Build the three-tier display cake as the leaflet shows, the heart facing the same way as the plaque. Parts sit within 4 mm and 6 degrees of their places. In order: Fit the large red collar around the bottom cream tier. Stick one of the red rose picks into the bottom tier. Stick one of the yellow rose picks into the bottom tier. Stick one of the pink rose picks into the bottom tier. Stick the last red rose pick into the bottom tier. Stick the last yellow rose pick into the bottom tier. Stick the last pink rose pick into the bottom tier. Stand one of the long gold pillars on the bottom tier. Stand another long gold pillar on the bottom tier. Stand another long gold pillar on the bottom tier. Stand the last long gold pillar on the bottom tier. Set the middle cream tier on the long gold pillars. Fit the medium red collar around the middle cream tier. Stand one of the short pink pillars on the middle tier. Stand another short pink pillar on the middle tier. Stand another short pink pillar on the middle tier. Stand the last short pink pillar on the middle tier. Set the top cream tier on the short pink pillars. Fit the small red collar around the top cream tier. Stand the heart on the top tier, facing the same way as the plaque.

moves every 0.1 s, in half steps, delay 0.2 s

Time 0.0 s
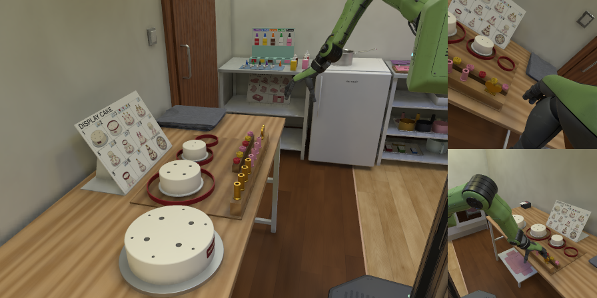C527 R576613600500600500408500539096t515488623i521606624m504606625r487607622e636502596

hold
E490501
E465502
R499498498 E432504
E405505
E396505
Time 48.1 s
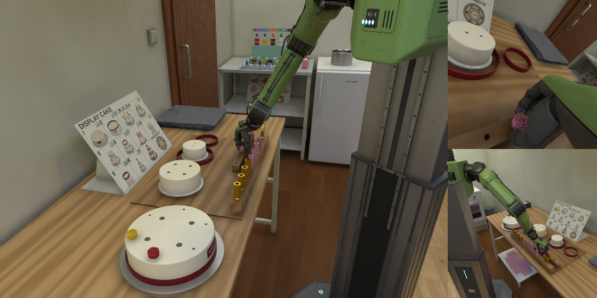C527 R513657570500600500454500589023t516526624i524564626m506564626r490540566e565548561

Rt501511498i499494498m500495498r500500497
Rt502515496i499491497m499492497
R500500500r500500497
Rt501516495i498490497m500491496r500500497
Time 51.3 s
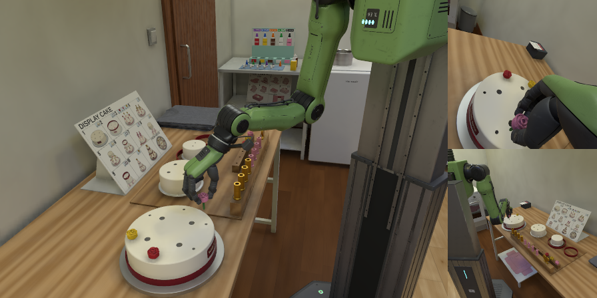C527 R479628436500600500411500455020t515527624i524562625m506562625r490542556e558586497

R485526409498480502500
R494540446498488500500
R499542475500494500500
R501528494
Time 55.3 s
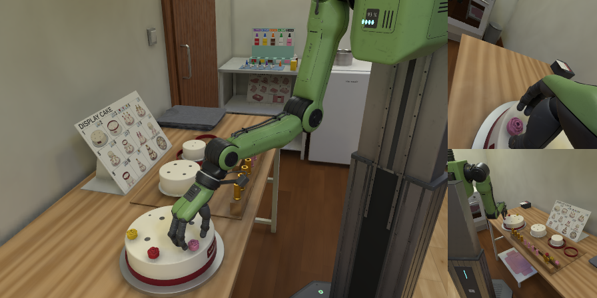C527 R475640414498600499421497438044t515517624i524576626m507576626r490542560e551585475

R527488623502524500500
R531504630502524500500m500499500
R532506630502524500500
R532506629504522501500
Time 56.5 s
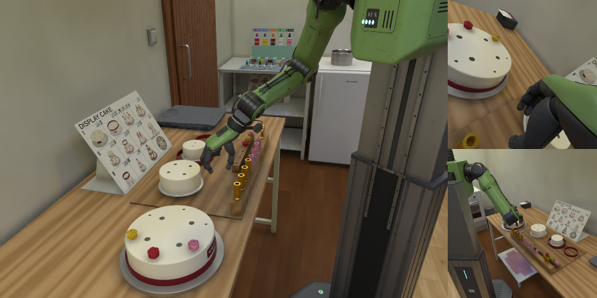C527 R490632490499600506402500481043t515518624i524576626m507575626r490540566e562566546

R518510628507564497500
R532514627508564500500
R543516625508558502500
R550516622508550502500
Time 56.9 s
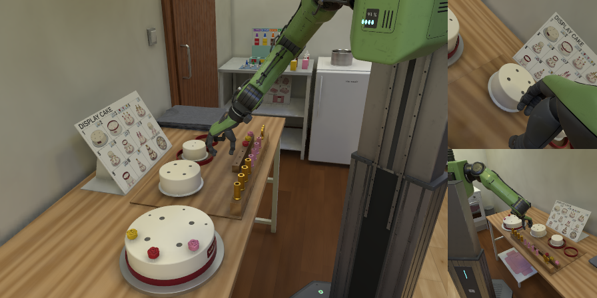C527 R493633518507599510402505521043t515518624i524576626m507575626r490540566e555548560

R552514620508540502500
R543510623508530502500
R531510624508520502500
R519518622506516501500
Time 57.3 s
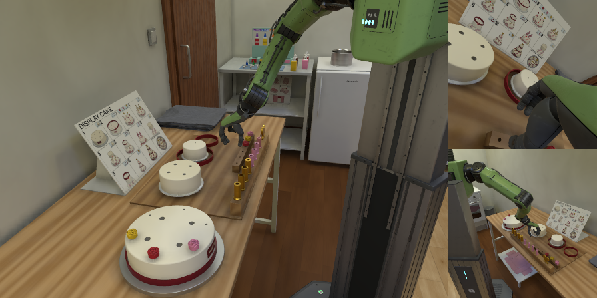C527 R503636544510599512417501555043t515518624i524576626m507575626r490540566e553536566

R518528616504518501500
R530532598502518500500
R544532578500516498500
R537534552498512498500
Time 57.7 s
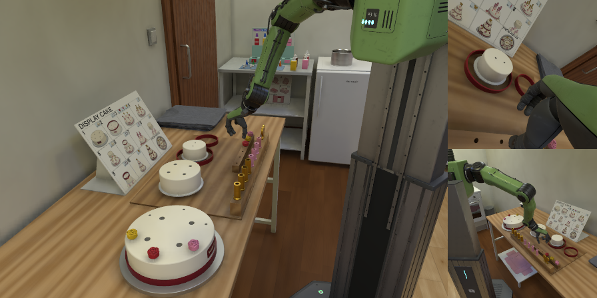C527 R508640570510598514425498566043t515518624i524576626m507575626r490540566e552529569

R523534529498508500500
R508522512498504500500
R502508502
hold
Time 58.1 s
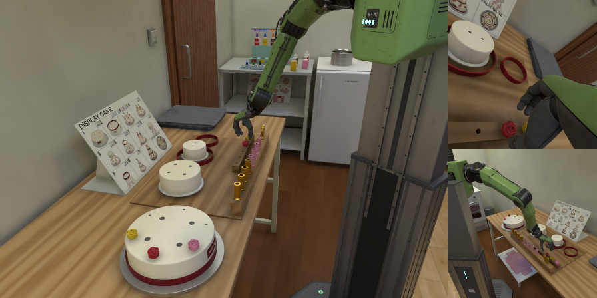C527 R516647583512598512432500573043t515518624i524576626m507575626r490540566e560534568

hold
R500518500500504500500t500504500i500495500m500495500
R500536500500506500500t500505500i500494500m500494500
R502540500500506500500t500505500i500494500m500494500
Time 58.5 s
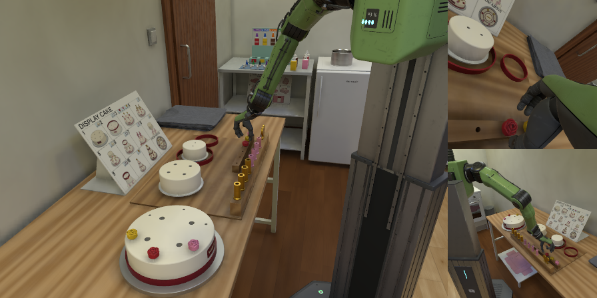C527 R516648583513599512432500573043t515518624i524576626m507575626r490540566e560535568

R500530500500506500500t500505500i500494500m500494500
R500518500t500504500i500494500m500494500
Rt500504500i500494500m500494500
Rt500505500i500494500m500494500
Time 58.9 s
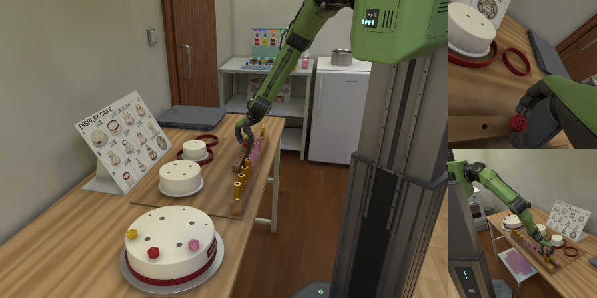C527 R516656583513599511435500576031t515523625i524569626m506568626r490540566e564545563

Rt499500500i500494500m500499500
Rt500502499i500498499m500498499
Rt500508498i499496499m500495498r500500499
Rt501515497i499495498m499493497r500500497
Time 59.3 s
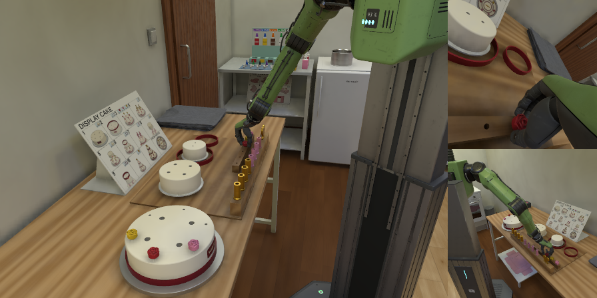C527 R516656583513599511436500577023t515525625i524563626m507564626r490540566e564546563

Rt501513497
Rt502513497i499494498r500500497
Ri499493498m500493498r500500497
Rt502513497
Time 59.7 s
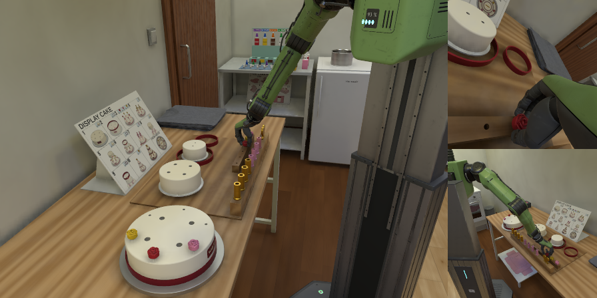C527 R516656583513599511436500577021t515527624i524563626m506563626r490540563e564546563

Rr500500497
Rm500493497r500501497
R500494498t501514496i498493498
R498468498502494500500t501515496r500501498
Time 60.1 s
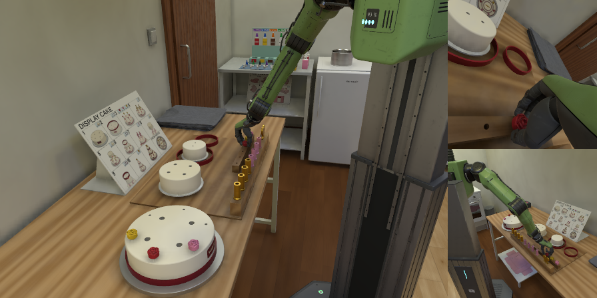C527 R516656583513599511436500577021t515527624i524562626m506562626r490540560e564546563

R495442493502490500500i498492498r500501498
R478432469500484500500
R461438439500480500500t502516496m500492497r500501499
R455454410500476498500t502517496i499491497r500501499
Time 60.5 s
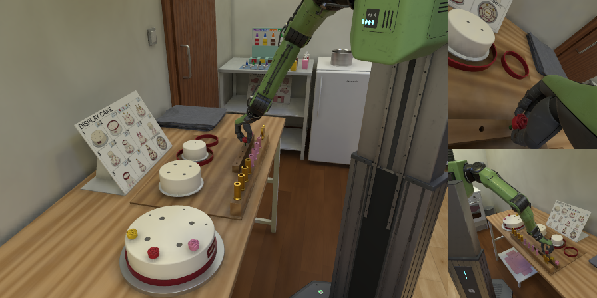C527 R516650583513598512433499574020t515527624i524562626m506562626r490542557e562538566

R458466392500476498500
R458476384500476498500t502517495
R458482382498474498500
R454486383496472499500
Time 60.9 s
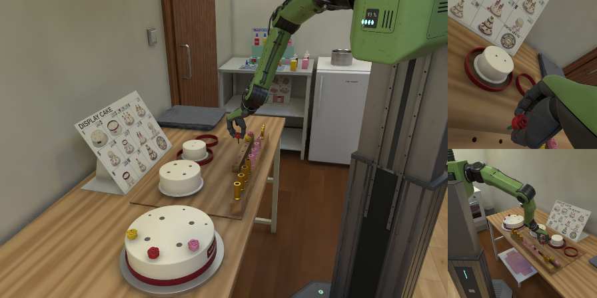C527 R507639566511598515422499562020t515527625i524562626m507562626r490543556e552530568

R449486384496470499500
R447484386498466498500
R447482386498460498500
R451482384498456500500
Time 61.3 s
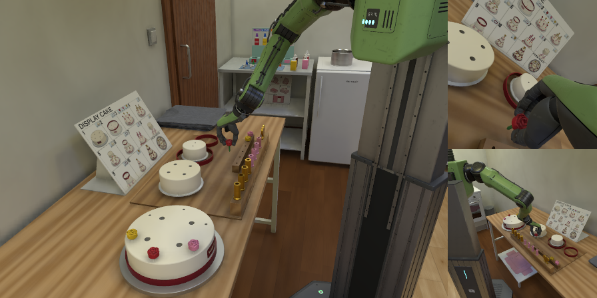C527 R497636541509598515411501545020t515527624i524562626m507562626r490543556e552540564

R456482383498456500500
R458482382498456502500
R460486382500456502500
R460490380500460502500
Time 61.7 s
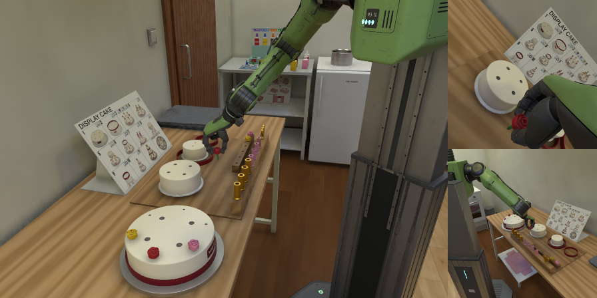C527 R486632516505598517401502516020t515527624i524562626m507562626r490543556e553554556

R460490380499464504500
R460490380499466504500
R460490382500468502500
R458492384500470502500
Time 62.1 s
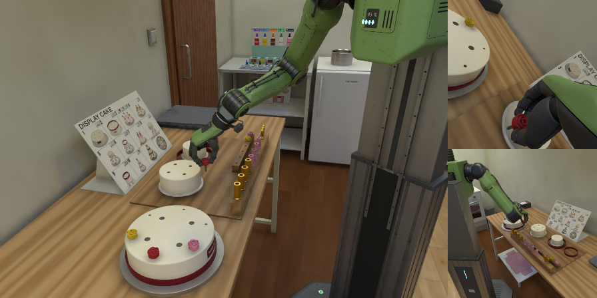C527 R477630491499599517401501487020t515527624i524562626m507562626r490543556e554570539

R459496386500472502500
R466512404500474500500
R474528424500478500500
R486538455500484500500
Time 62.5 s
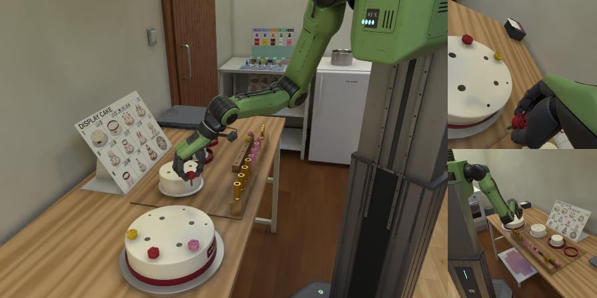C527 R468628466494599516406500465020t515527624i524562626m507562626r490543556e549581515

R496540479500490500500
R501526494
R502510500
hold
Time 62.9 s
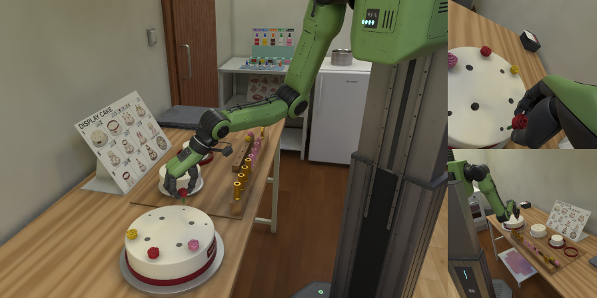C527 R464635455492598516411500454020t515527624i524562626m507562626r490543556e547584503

hold
hold
R500504500498500502500
R500508500
R500510500498502502500
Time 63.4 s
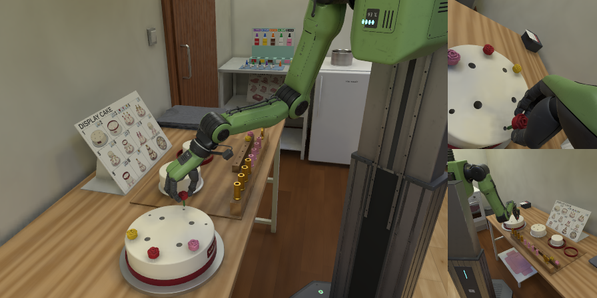C527 R464637455492598515412500453020t515527624i524562626m507562626r490543556e548584503

R500510500496502501500t503517496i498491497
R500512500
R500512500
R500510500
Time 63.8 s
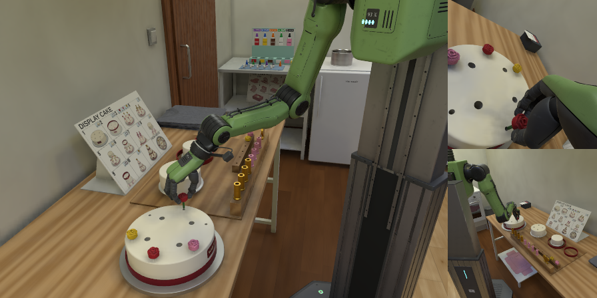C527 R464639455491599513411498454020t515527624i524562626m507562626r490543556e548584504

R500510500
R500510498
R500510498500498500500
R500510500
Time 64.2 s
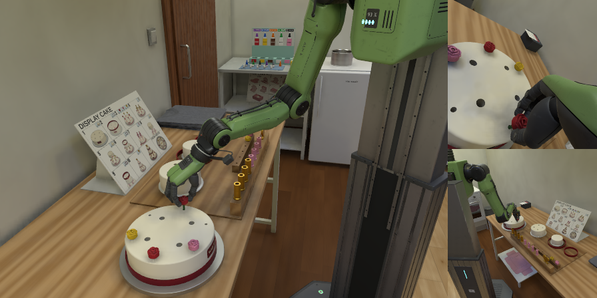C527 R464641455491599513411498454020t516527625i524562626m507562626r490543556e548584503

R500510500
R500510500
R500512500
R500512500500498500500
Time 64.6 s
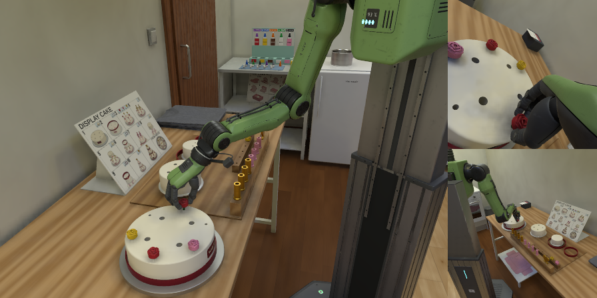C527 R464643454491599513412498453020t516527625i524562626m507562626r490543556e548584503

R500510500
hold
hold
R500502500500500500500
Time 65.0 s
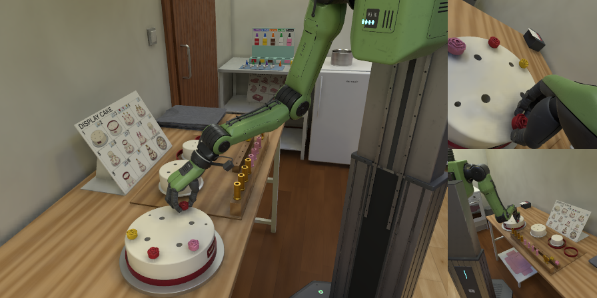C527 R464646454491599513412498453020t516527625i524562626m507562626r490543556e548584502

hold
Rt501509498i499496499m500496499
R500500500t501500500i500500501m500499500
Rt500498500i500502500m500501500
R500498500t500497500i500503500m500503500
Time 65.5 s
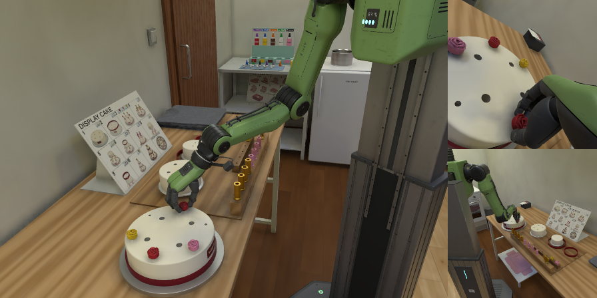C527 R464646454490599512412497453021t516526625i524562626m507562626r490543556e548584502

Rt500497499i500504499m500504499
R500496500t500494499i500509499m500510499r500499502
R500482500500502500500t500493500i500511500m500511500r500498506
R500458502500504500500t500495500r500497507
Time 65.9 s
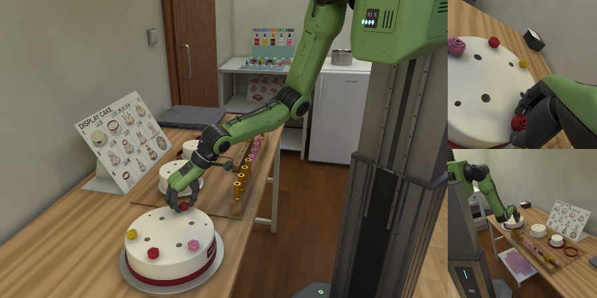C527 R464645454490599513412498453028t516523624i524566626m507566626r490543556e548584502

R506442520500510500500t499498500m500504500r500498506
R517438550500516500500r500499505
R529452581500522500500i499500500r500500503
R538476607500526500500
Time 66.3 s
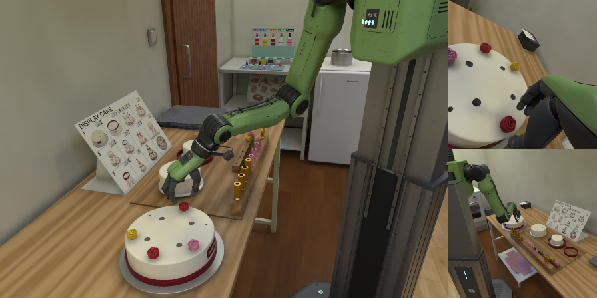C527 R465636457491599513410498457044t515517624i524576626m507576626r490540563e549584505

R542494620500526498500t500501500
R543502623500526498500
R541502622500528498500
R539500622501532496500
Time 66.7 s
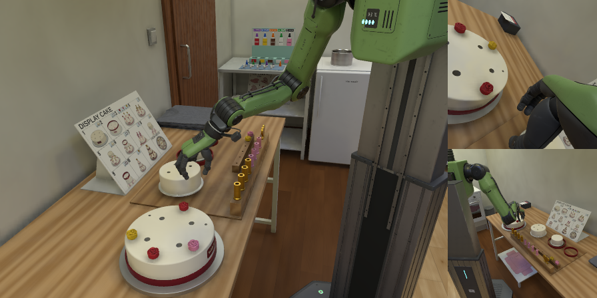C527 R473631480494599514403498475043t515517624i523576626m507576625r490540565e553577527

R535500621501538496500
R535504623503544496500
R537508621503548496500
R544510621502550498500
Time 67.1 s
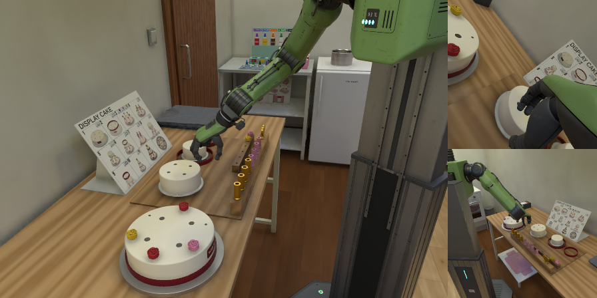C527 R481632507500599515400500500043t515518624i523576626m507576625r490540565e554561550

R548512617502548500500
R555512617504544501500
R557512617504540501500
R555510617504534501500
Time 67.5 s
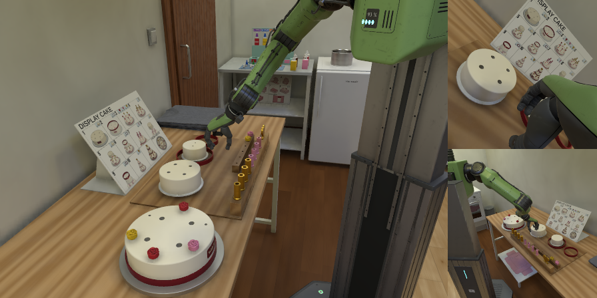C527 R491634532507599515406501534043t515518624i523576626m507576625r490540565e551544562

R542510618504528501500
R523510621506522503500
R504510623506518503500
R492512625505514505500
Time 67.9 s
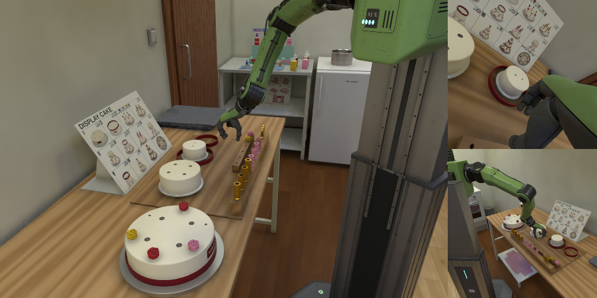C527 R501636558509598516416499555043t515518624i523576626m507576625r490540565e549530568

R508518618504516503500
R544528600500520500500
R570532579496520497500
R576530558496520497500
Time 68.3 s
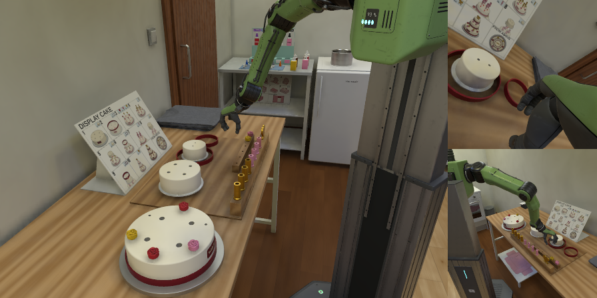C527 R503640584509598517424496564043t515518624i523576626m507576625r490540565e549527569

R566528539496516497500
R546528523496512497500
R528520514
R511510504
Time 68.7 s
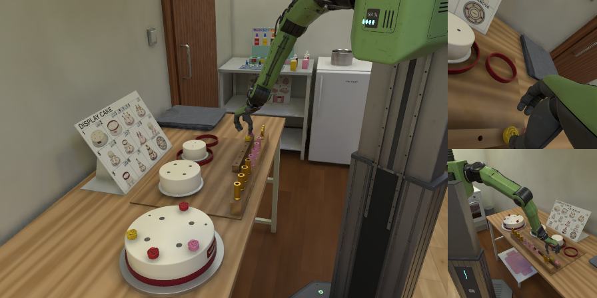C527 R517646595513598513433499574043t515518624i523576626m507576625r490540565e558532569

R502502500
hold
hold
R500516500500502502500t500505500i500494500m500495500
R500534500
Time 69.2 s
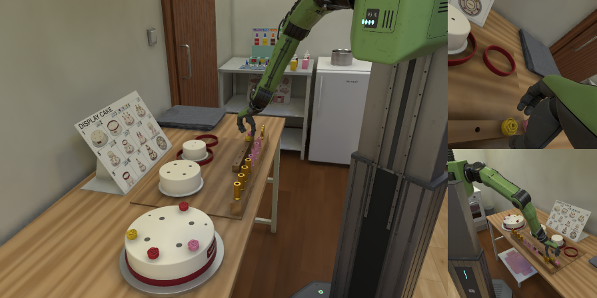C527 R520648596513598512434500575043t515518624i523576626m507576625r490540565e561535568

R500540498500504500500i500494500m500495500
R500532498t500504500i500494500m500495500
R500518498i500494500m500495500
Rt500504500i500494500m500495500
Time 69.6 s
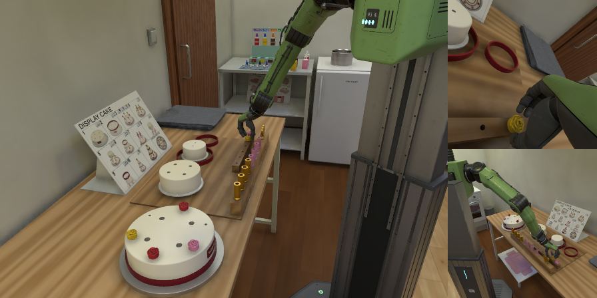C527 R520654596513598511435500576033t515522624i523570626m507571625r490540565e564542565

Rt500504500i500494500m500495500
Rt500504500i500498499m500495500
Rt500499500m500494500
Rt500505499i500495499m499498499
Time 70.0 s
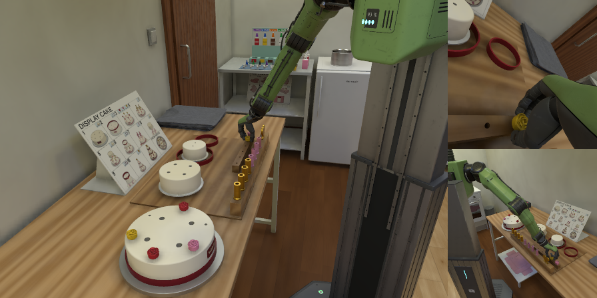C527 R520656596514598512436500577024t515526624i524564626m507565626r490540565e564545563

Rt501511497i499492498m499496497r500500497
Rt501513497
Ri499492498m500496498r500500497
Rr500500497
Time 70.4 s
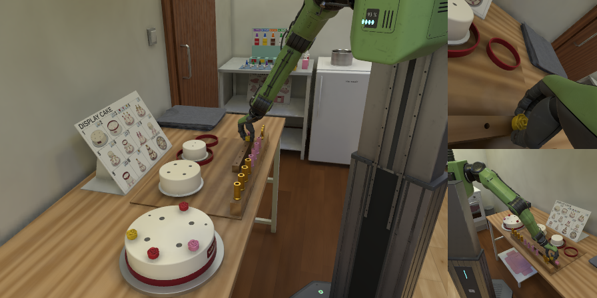C527 R520656596514598512436500577022t515526624i524563626m506563625r490540565e564545563

hold
Rr500500497
hold
R500494500r500501497
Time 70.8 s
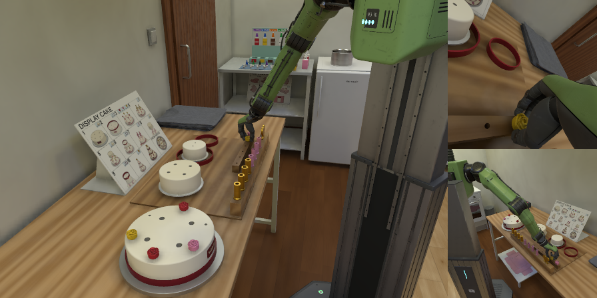C527 R520656596514598511436500577021t515527624i525562626m506563625r490540560e564545563

R498468502500498500500
R493442496500494500500
R466438475502488500500t502512497r500501499
R436448451502482502500i498492498
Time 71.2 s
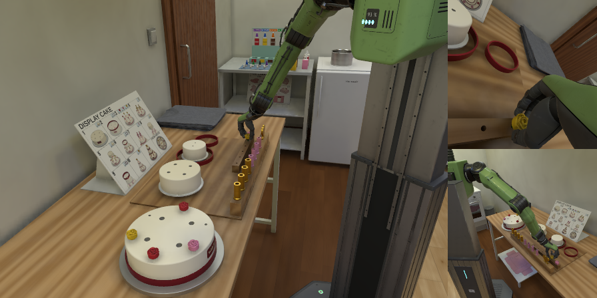C527 R519652596513598512435500576021t514527624i525562626m506563625r490541557e563541565

R425458426502478502500t503514496i498491497m500495498r500501499
R431466407502474500500r500501499
R452474391500474498500r500501499
R470480380499474496500
